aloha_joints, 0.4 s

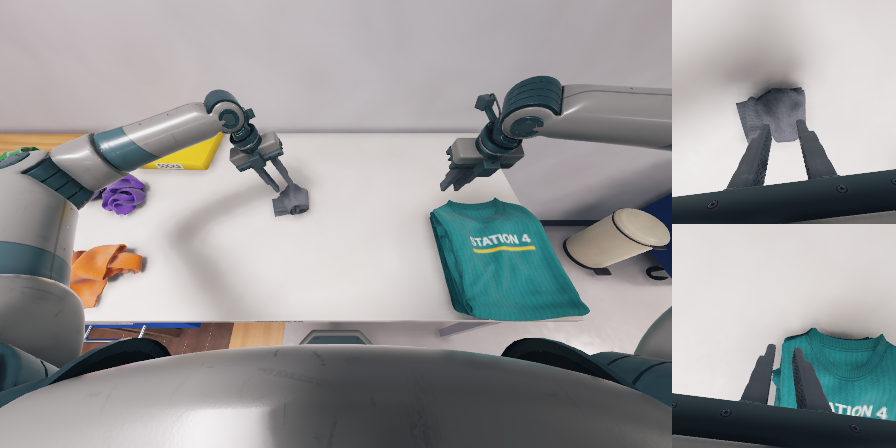R joints 102 61 -106 128 77 -77 68, 537 -309 974, 25 0 -97, 1 -100 1, 24. L joints 72 44 -76 105 83 -78 71, 604 165 902, 6 -29 -96, 21 -93 29, 36. Torso joints 715. Base. Head 0 57. Camera 125 0 1427, 54 0 -84, 0 -100 0
[1.248, 0.765, -1.328, 1.839, 1.447, -1.362, 1.246, 0.28, 1.783, 1.065, -1.851, 2.235, 1.347, -1.338, 1.190, 0.19, 0.715, 0.000, 0.000, 0.000, 0.000, 1.000]

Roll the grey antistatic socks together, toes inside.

[1.364, 0.547, -1.454, 1.729, 1.396, -1.614, 1.364, 0.28, 1.782, 1.066, -1.852, 2.236, 1.345, -1.337, 1.190, 0.19, 0.716, 0.000, 0.000, 0.000, -0.001, 0.999]
